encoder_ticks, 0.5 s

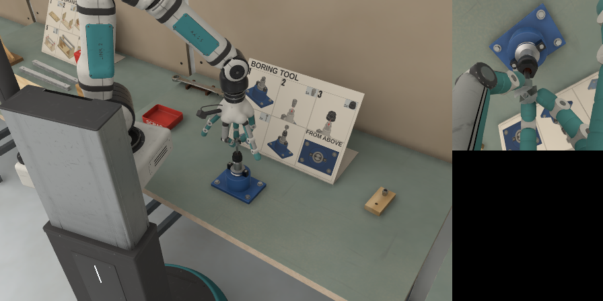R joints 53 1 139 1 40 -39, 263 -264 1013, 0 0 -100, 97 -25 0, 20, tips 0 -19 145, 97 -32 141, 10 13 145, -10 15 146, -96 -31 142. Torso joints 731. Base. Camera -711 -674 1864, 70 32 -64, 38 -92 -5
2649,2056,3634,2054,2501,1607,20,0,-19,145,97,-32,141,10,13,145,-10,15,146,-96,-31,142,731,0,0,2048

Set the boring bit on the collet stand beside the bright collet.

2661,1992,3578,2053,2622,1596,4,0,-7,139,89,-29,145,4,8,140,-3,4,138,-100,-33,140,731,0,0,2048
